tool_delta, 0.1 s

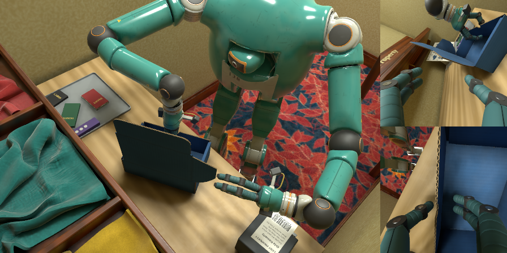R -34 855 650, 0 100 1, -21 1 -98, 37, tips 0 -28 145, 12 27 146, -12 26 147. L 104 727 399, -93 9 36, 20 93 31, 81, tips 0 50 146, 12 -48 147, -12 -49 147. Base. Camera 1669, 2 77 63, 100 -2 0

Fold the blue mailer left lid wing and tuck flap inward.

R522506509500500507501t500500500i500500500m500499500 L489492510509502497501t500500500i500500500m500500500 B500500500
